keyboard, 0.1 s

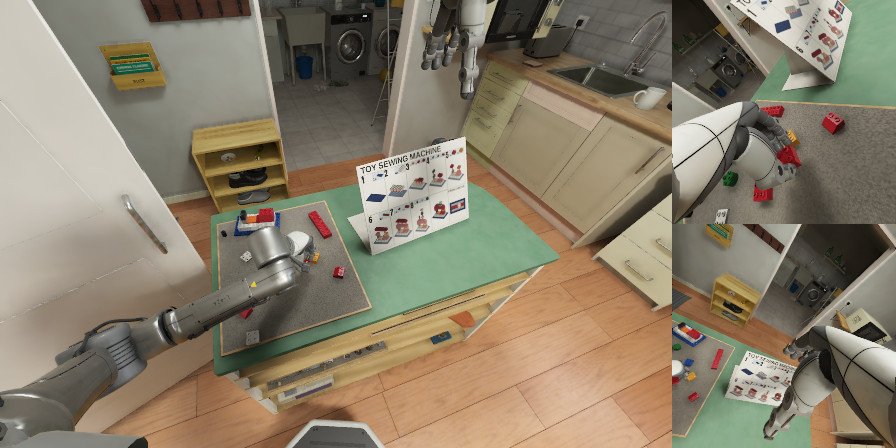R 168 146 443, 0 100 0, -11 0 99, 104, tips 9 -10 133, 25 112 135, 6 113 135, -11 113 131. L -93 662 442, 1 100 -1, -35 0 -94, 25, tips 15 -30 134, 25 -71 135, 7 -71 135, -11 -45 61. Base. Camera 736, 0 74 67, 100 0 0

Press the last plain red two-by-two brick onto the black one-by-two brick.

L> a20 r4 w17 q2 x15 ring 0 -2 -1
